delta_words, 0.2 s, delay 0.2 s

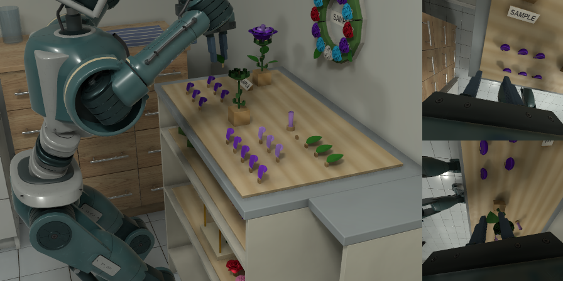R 13 515 1557, 10 99 -12, 81 -1 59, 26. L -76 534 1815, 0 100 0, 32 0 -95, 46. Base. Camera 713, -1 45 89, 100 2 0

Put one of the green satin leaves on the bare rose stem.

R right 1 down 71 near 1 tipaway 1 ccw 17 tipleft 1 close 1 L right 0
